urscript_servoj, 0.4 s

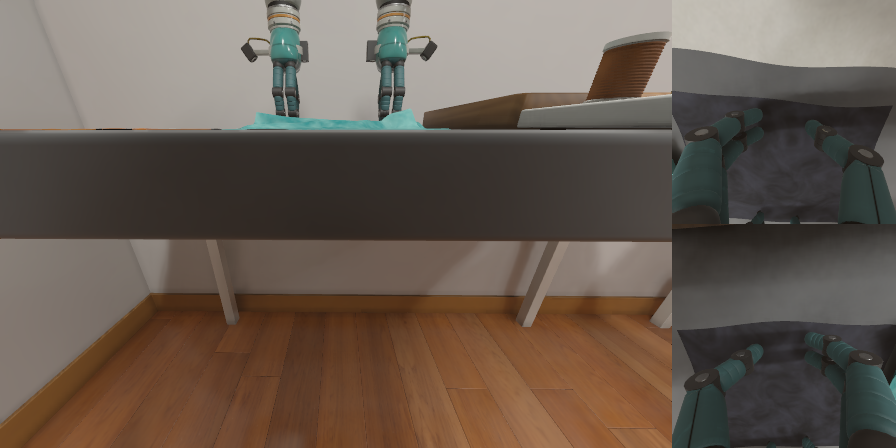R joints 136 36 -84 38 -79 97 33, 697 -103 20, 0 0 -100, -100 2 0, 46, tips 0 -32 146, 12 31 147, -12 31 147. L joints 136 33 -84 33 -79 97 30, 701 95 20, 0 -1 -100, 100 -1 0, 46, tips 0 32 146, 12 -31 147, -12 -31 147. Torso joints 240. Base. Head 0 23. Camera 176 0 1, 92 0 -39, 0 -100 0
servoj([2.3692, 0.6211, -1.4619, 0.6614, -1.3801, 1.6874, 0.5777]) # right
rq_move(162) # right
set_thumb([0.000, -0.032, 0.146]) # right
set_index([0.012, 0.031, 0.147]) # right
set_middle([-0.012, 0.031, 0.147]) # right
servoj([2.3743, 0.5756, -1.4661, 0.5825, -1.3720, 1.6863, 0.5171]) # left
rq_move(161) # left
set_thumb([0.000, 0.032, 0.146]) # left
set_index([0.012, -0.031, 0.147]) # left
set_middle([-0.012, -0.031, 0.147]) # left
set_torso([0.240])
set_base([0.000, 0.000, 0.0000])
set_head([0.0016, 0.4003])

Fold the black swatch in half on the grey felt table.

servoj([2.3646, 0.6244, -1.4620, 0.6689, -1.3807, 1.6827, 0.5808]) # right
set_thumb([0.000, -0.033, 0.146]) # right
set_middle([-0.012, 0.032, 0.147]) # right
servoj([2.3694, 0.5801, -1.4659, 0.5936, -1.3722, 1.6807, 0.5225]) # left
rq_move(160) # left
set_thumb([0.000, 0.033, 0.145]) # left
set_index([0.012, -0.032, 0.147]) # left
